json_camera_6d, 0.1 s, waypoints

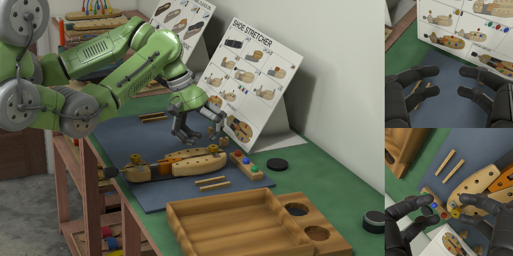R 33 31 1601, 39 88 29, -84 21 50, 36, tips 19 -29 132, 18 23 131, -18 23 131, -18 -23 131. L -33 -124 1850, 43 47 77, 75 29 -60, 28, tips 18 22 130, 18 -21 130, -18 -22 131, -18 22 131. Base. Camera 816, 2 -90 -43
{"right": {"position": [0.033, 0.031, 1.601], "rotation": [-0.379, 0.435, -0.816, -0.840, 0.208, 0.501], "gripper": 0.036, "thumb": [0.019, -0.029, 0.132], "index": [0.018, 0.023, 0.131], "middle": [-0.018, 0.023, 0.131], "ring": [-0.018, -0.023, 0.131]}, "left": {"position": [-0.033, -0.124, 1.850], "rotation": [0.506, -0.834, 0.222, 0.746, 0.293, -0.598], "gripper": 0.028, "thumb": [0.018, 0.022, 0.130], "index": [0.018, -0.021, 0.130], "middle": [-0.018, -0.022, 0.131], "ring": [-0.018, 0.022, 0.131]}, "base": [0.000, 0.000, 0.000]}

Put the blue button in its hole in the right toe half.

{"right": {"position": [0.063, 0.029, 1.606], "rotation": [-0.021, 0.295, -0.955, -0.884, 0.442, 0.156], "gripper": 0.030, "thumb": [0.019, -0.024, 0.130], "index": [0.018, 0.022, 0.131], "middle": [-0.018, 0.022, 0.131], "ring": [-0.018, -0.022, 0.131]}, "left": {"position": [-0.032, -0.124, 1.850], "rotation": [0.509, -0.830, 0.228, 0.747, 0.294, -0.596], "gripper": 0.028, "thumb": [0.018, 0.022, 0.130], "index": [0.018, -0.022, 0.130], "middle": [-0.018, -0.022, 0.131], "ring": [-0.018, 0.022, 0.131]}, "base": [0.000, 0.000, 0.000]}
